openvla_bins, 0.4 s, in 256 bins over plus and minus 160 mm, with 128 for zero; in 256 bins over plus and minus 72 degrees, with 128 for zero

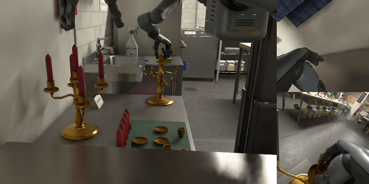R 124 -194 1364, -6 87 48, 97 -7 25, 24, tips 17 25 124, 25 66 125, 6 66 125, -13 40 67. L -94 -148 536, -1 95 30, 86 -15 49, 96, tips 17 13 122, 29 -106 123, 6 -107 125, -18 -107 121. Base. Camera 1280, 1 -95 -30

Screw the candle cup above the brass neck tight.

128 128 128 128 128 128 20 129 135 126 128 125 127 128 127 126 128 128 126 128 128 128 128 128 128 255 128 128 128 128 128 128 128 128 128 128 128 128 128 128 128
